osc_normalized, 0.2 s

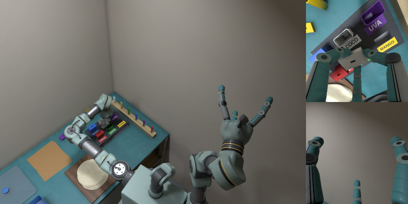R 230 -145 982, 96 21 18, 27 -86 -44, 142, tips 0 -82 147, 71 41 147, -71 41 147. L 369 597 148, 8 9 -99, 95 -31 5, 34, tips 0 24 146, 21 -11 146, -24 -13 146. Base. Camera -350 -123 1533, 58 29 -76, 52 -85 7

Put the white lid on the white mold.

[0.000, 0.000, 0.000, 0.000, 0.000, 0.000, -1.00, 0.000, 0.000, 0.000, 0.000, 0.000, 0.000, 0.000, 0.000, 0.000, 0.015, 0.118, -0.029, 0.004, -0.029, 0.090, 0.74, 0.000, 0.000, 0.000, 0.000, 0.000, 0.000, 0.000, 0.000, 0.000, 0.000, 0.000, 0.000]
